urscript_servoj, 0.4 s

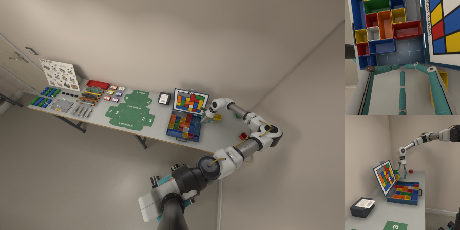R joints 78 94 -100 94 -79 64 -109, 381 -508 942, 7 19 -98, 24 -96 -17, 17, tips 0 -15 199, 13 7 199, -13 8 199. Torso joints 471. Base. Head -25 60. Camera 36 -41 1979, 45 -21 -87, -43 -90 -1
servoj([1.3546, 1.6372, -1.7406, 1.6363, -1.3794, 1.1208, -1.8946])
rq_move(231)
set_thumb([0.000, -0.015, 0.199])
set_index([0.013, 0.007, 0.199])
set_middle([-0.013, 0.008, 0.199])
set_torso([0.471])
set_base([0.000, 0.000, 0.0000])
set_head([-0.4414, 1.0528])

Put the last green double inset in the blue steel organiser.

servoj([1.2925, 1.7812, -1.7327, 1.5673, -1.3184, 1.0046, -1.3405])
set_thumb([0.000, -0.016, 0.199])
set_index([0.013, 0.007, 0.200])
set_base([0.000, 0.000, 0.0001])
